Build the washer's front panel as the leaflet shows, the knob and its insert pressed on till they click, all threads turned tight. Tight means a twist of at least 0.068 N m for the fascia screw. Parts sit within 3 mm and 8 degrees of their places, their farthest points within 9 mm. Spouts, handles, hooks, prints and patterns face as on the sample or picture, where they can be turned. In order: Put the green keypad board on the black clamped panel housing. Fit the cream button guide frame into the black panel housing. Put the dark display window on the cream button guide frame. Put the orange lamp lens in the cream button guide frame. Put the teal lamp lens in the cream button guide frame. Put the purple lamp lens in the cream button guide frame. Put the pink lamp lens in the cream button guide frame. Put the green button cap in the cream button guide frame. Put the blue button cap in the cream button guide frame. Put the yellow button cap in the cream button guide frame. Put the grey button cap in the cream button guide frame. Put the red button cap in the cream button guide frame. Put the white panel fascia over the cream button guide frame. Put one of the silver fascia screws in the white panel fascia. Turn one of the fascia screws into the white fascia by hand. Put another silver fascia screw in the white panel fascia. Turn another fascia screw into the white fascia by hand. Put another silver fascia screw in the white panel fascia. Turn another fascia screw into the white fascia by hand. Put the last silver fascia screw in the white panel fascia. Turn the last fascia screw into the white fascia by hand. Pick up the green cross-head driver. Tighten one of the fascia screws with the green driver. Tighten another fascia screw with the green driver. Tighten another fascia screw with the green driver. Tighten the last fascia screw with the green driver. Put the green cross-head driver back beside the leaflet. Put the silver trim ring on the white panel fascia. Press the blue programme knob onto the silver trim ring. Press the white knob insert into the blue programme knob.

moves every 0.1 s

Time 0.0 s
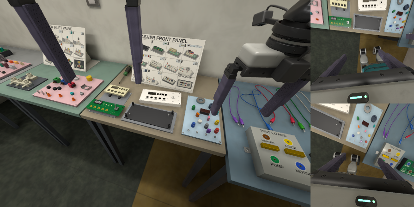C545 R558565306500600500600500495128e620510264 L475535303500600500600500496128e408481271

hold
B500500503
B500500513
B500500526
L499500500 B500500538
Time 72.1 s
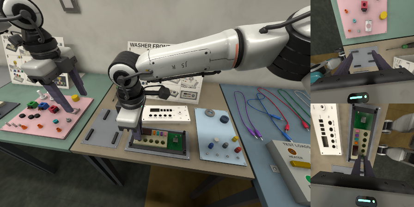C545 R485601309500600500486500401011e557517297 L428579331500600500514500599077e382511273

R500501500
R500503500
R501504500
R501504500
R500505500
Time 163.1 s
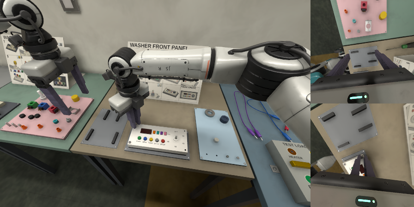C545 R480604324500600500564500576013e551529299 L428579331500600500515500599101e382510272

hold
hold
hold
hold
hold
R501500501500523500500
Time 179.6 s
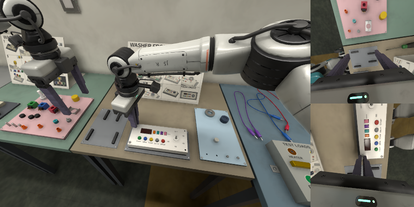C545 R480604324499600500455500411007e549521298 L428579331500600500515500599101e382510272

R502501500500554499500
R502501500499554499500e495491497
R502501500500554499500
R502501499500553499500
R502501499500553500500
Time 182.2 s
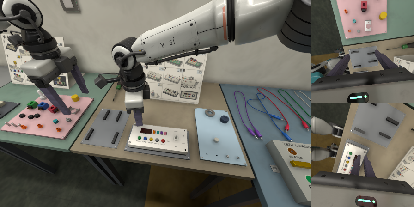C545 R487597321500600500485499599014e548503291 L428579331500600500515500599101e382510272

R533494489500467500503
R536499487499464500500
R539500486499464500500
R541500486500463499500
R541500486500463499500
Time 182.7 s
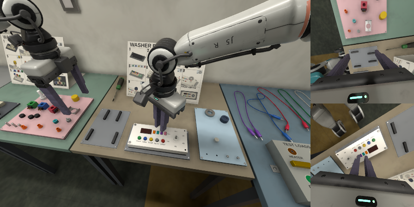C545 R505596315500600501431499572017e570500290 L428579331500600500515500599101e382510272

R540500485500463499500
R541500485499464500500
R541500486499464500500
R541501486500463499500
R541501485500463499500e539505481
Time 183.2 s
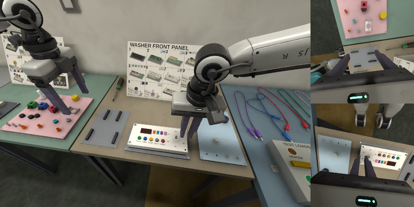C545 R530596306499600501400499504017e594503283 L428579331500600500515500599101e382510272

R541500485500463499500
R540500486499463499500
R540500486499463499500
R540500486500463499500
R539501486500464500500
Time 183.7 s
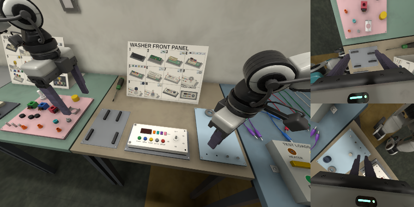C545 R549596299500600501417500444017e616510269 L428579331500600500515500599101e382510272

R534504488499465499500e527513472
R528507490499467499500e519511477
R521512493500479499500
R516517494500491499500
R509516497
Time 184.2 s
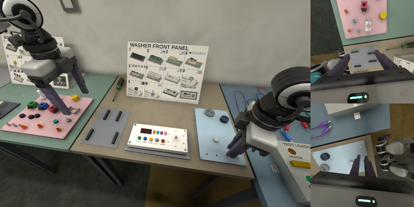C545 R564601294500600500451500413017e627517257 L428579331500600500515500599101e382510272

R503512499
R500506500
hold
hold
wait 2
R500505500
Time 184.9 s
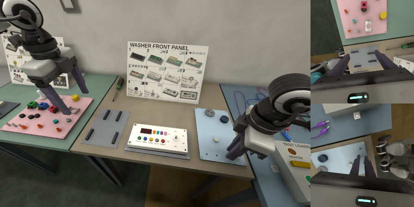C545 R564605294500600500451500413017e627519257 L428579331500600500515500599101e382510272

R500511500
R500513500
R500511500
hold
hold
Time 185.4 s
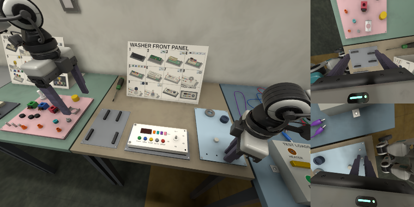C545 R564610293500600500451500413017e627521258 L428579331500600500515500599101e382510272

R500500500
R500500500500500500483
R500501500
hold
hold
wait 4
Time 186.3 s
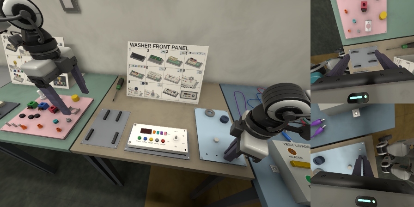C545 R564610294500600500451500413007e627521258 L428579331500600500515500599101e382510272

R500493500
R499484501
R495472501
R490464502500498500500
R488472502500485500500
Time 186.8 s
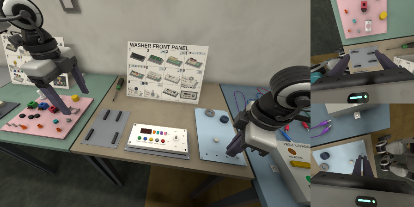C545 R562599294500600501452501412007e626517257 L428579331500600500515500599101e382510272

R488486502499472500500
R489494502499465500500
R488496502500463500500
R487497502500462501500e492496510
R487498502500462501500
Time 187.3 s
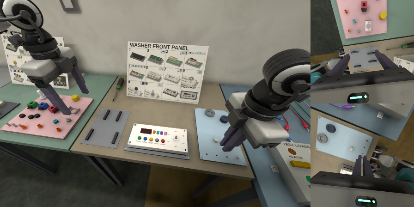C545 R556594295500600500513500401007e622514263 L428579331500600500515500599101e382510272

R486499503500463500500
R485500503500463500500
R484500503500462500500e488498514
R483500502500462500500e488498514
R483500502500462501500e488499513
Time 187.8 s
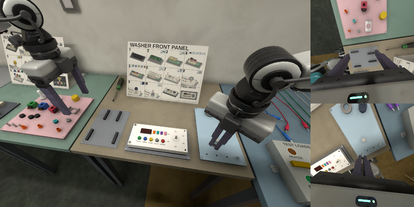C545 R547594297500600500575500433007e616514270 L428579331500600500515500599101e382510272

R484500503500462501500
R484500503500463500500
R484500503500463500500
R484500503500462500500
R484500503500462500500e487500512
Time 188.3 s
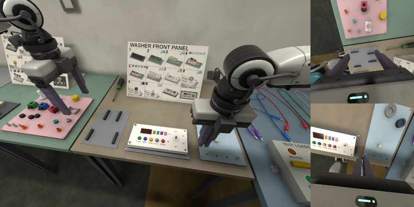C545 R538594298500600500600500499007e610515278 L428579331500600500515500599101e382510272

R485500502501462500500e487499510
R486501502501463500500e487502510
R487501502500463500500e488504510
R488501503500462500500e490504509
R489502502500463501500e492504507
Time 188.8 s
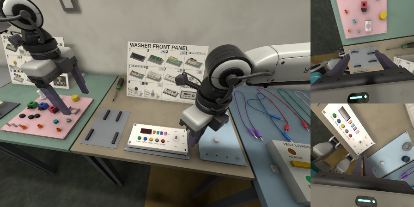C545 R531594299500600500576499565007e603516283 L428579331500600500515500599101e382510272

R490503502500467500500
R488507502500477500500
R486512502500488500500
R490513501
R497510501500499500500
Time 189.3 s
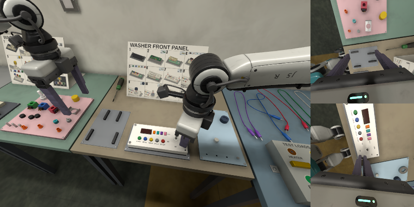C545 R525599300500600500548500588007e597519288 L428580331500600500515500599101e382510272

R500506500
hold
hold
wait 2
R501500499
R502501497
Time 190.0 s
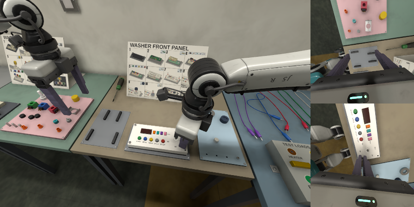C545 R525601300500600500548500588007e598520288 L428580331500600500515500599101e382510272

R503501496
R503501495
R503502495
R503502496
R503502496
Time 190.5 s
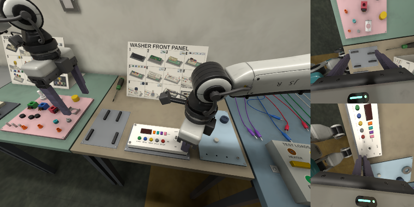C545 R526601298500600500548500588007e599520287 L428580331500600500515500599101e382510272

R502504498
R501505499
R500505500
R500504500
R500503500
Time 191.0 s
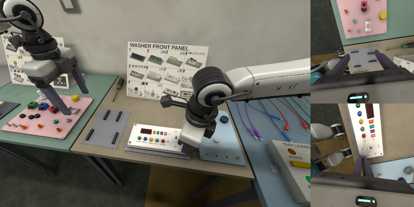C545 R527604297500600499548501588008e600522287 L428580331500600500515500599101e382510272

hold
hold
R501500500500522500500
R501500500500544500500e498495499
R501500500500552500500
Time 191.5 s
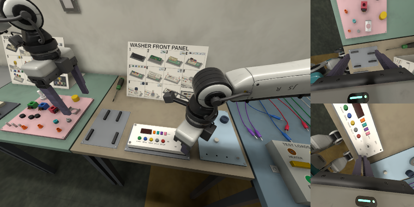C545 R527604297500600500573500568007e600521287 L428579331500600500515500599101e382510272

R501500501500553500500
R501500501500553499500e498493500
R501500501500554499500
R501500501500554500500
R501500501500553500500e497495499
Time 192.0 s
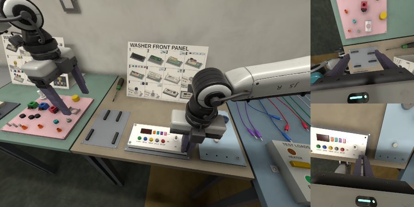C545 R527604297500600500597500475007e599519287 L428580331500600500515500599101e382510272

R501500500500553499500
R501500501500553499500
R501500500500553500500e498491498
R501501501501553500500
R501501500500553499500
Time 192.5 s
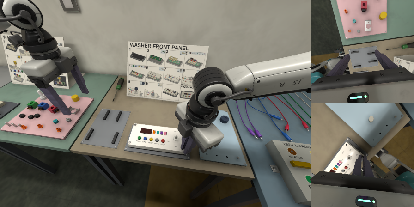C545 R527604297499600500532500405007e598515286 L428579331500600500515500599101e382510272

R501501500500553499500
R501501500500553500500e496493499
R501501500500553500500
R501501500500553499500
R501501500500553499500
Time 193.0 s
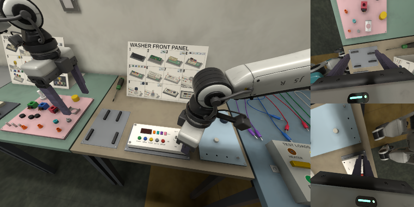C545 R527604297500600500446500416007e597512286 L428579331500600500515500599101e382510272

R501501500500553500500e496491498
R501501500500553500500
R501501500500553499500
R501501500500553499500
R501501500500553500500e495488497
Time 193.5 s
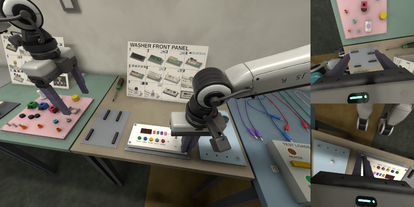C545 R527604297500600500400500500007e595507285 L428579331500600500515500599101e382510272

R501501500500553500500
R501501500500553499500
R501501500500553499500
R501501500500553500500
R501501500500549500510
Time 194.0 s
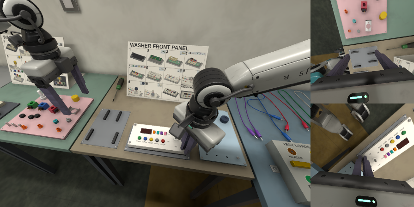C545 R527604297499600500455499589007e592502283 L428579331500600500515500599101e382510272

R501501500500531499506
hold
hold
hold
hold
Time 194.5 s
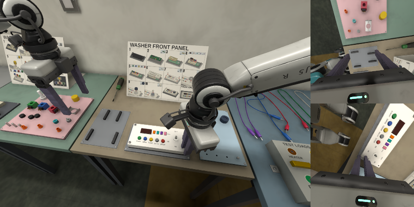C545 R527604297501600500481500598013e591500283 L428579331500600500515500599101e382510272

R499500500500478500500e501502501
R500500500500455500500
R500500500499446500500
R500500500499446500500
R500500500500446500500e505509502
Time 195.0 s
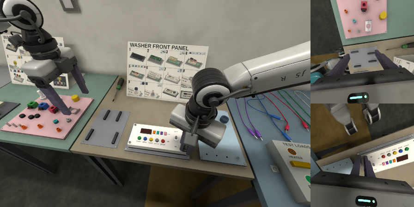C545 R527604297500600500414500551013e593505284 L428579331500600500515500599101e382510272

R500500501500446501500
R500500500500446500500
R500500500500446500500e503508502
R500500500500446500500
R500500500500446500500
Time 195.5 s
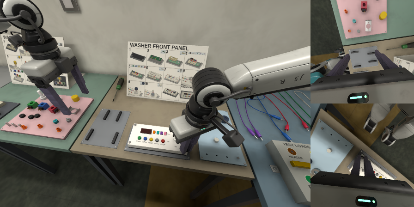C545 R527604297500600500411500454013e596509285 L428579331500600500515500599101e382510272

R501501500500446500500e503506501
R500500500500446500500
R500500500500446500500
R500500500500446500500
R500500500500447500500e501506501
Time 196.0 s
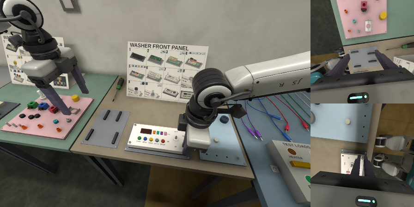C545 R527604297500600500493500400013e597514286 L428579331500600500515500599101e382510272

R500500500500447500500
R500500500500446500500
R500500500499446500500e501505501
R500500500499446500500
R500500500500446500500
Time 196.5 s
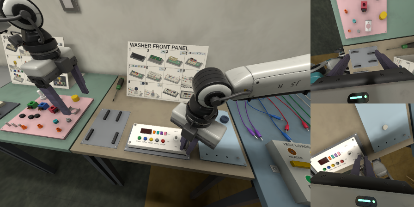C545 R527604297500600500581500441013e599517287 L428579331500600500515500599101e382510272

R500500500500446500500e501504501
R500500500500446500500
R500500500500446500500
R500500500500446500500e499505501
R500500500500446500500
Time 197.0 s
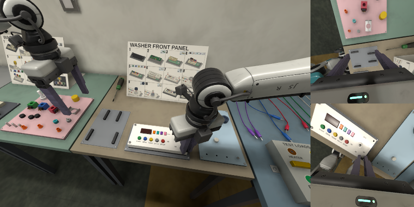C545 R527604297500600500593500538013e599520287 L428579331500600500515500599101e382510272

R500500500500446500500
R500500500500446500500e501501500
R500500500500450500500
R500500500500469500500
R500501500500489500500
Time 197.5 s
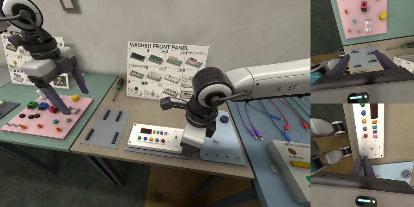C545 R527604297500600500539500592013e600521287 L428579331500600500515500599101e382510272

hold
R500500500500500500487
hold
hold
hold
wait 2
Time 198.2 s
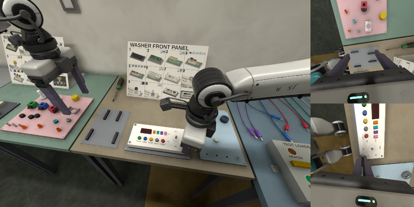C545 R527604297500600500539500592008e600522287 L428579331500600500515500599101e382510272

R500500501501523500500
R500500501501545500500
R500500501500553500500e497495500
R500500501500554500500
R500500501500555500500
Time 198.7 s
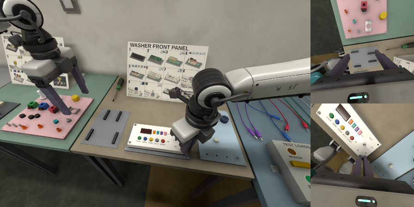C545 R527604297500600500590500543008e599520287 L428579332500600500515500599101e382510272

R501500501500555500500e498494499
R501500501500554500500
R501500501500554499500
R501500501500555499500e498492499
R501500501501555499500
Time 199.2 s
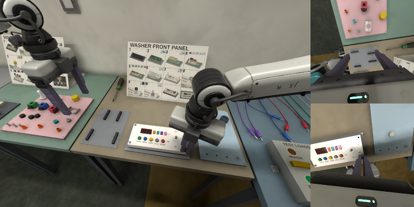C545 R526604297500600499584500445008e599517287 L428579331500600500515500599101e382510272

R501500501501554499500
R502500501500554500500
R502500501500554500500e499493498
R502500501500555499500
R502500501500555499500
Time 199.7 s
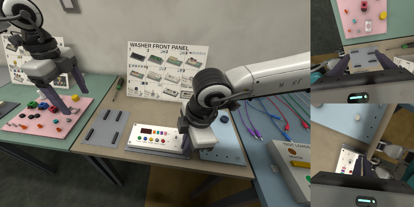C545 R526604297499600500498500400008e598514286 L428579331500600500515500599101e382510272

R502500500500554499500
R502500500500554499500e496490499
R502500500500555500500
R502500500500555500500
R502500500500554500500e495492498
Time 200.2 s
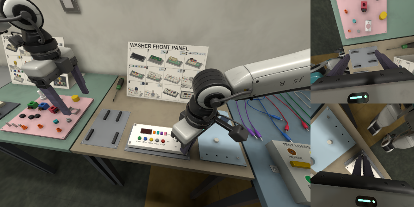C545 R527604297499600500414500449008e597511286 L428580331500600500515500599101e382510272

R501500500500554499500
R501501500500555499500
R501501500500555500500
R501501500500554500500e495489497
R501501500500554500500
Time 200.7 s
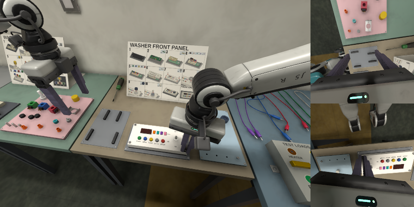C545 R527604297500600500412500547008e594506285 L428579331500600500515500599101e382510272

R501501500500554500500
R500501500500554500500
R500501500500551500510
R500501500500532500506
R500501500500511500500
